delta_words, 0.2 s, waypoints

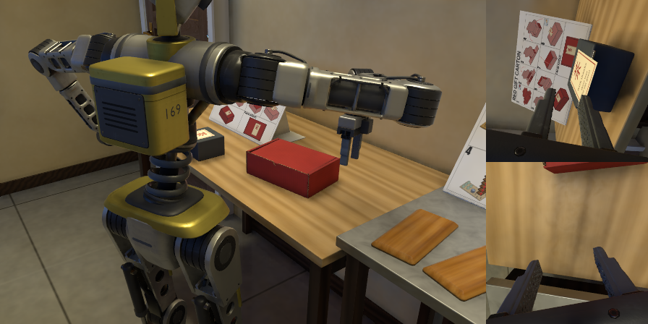R 284 503 1110, -6 99 -9, 58 11 80, 63. L -264 547 1445, 83 14 54, -12 99 -7, 28. Base. Camera 1461, -1 42 91, 100 1 0

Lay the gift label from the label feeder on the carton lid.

R right 0 L right 16 down 27 away 4 tipaway 0
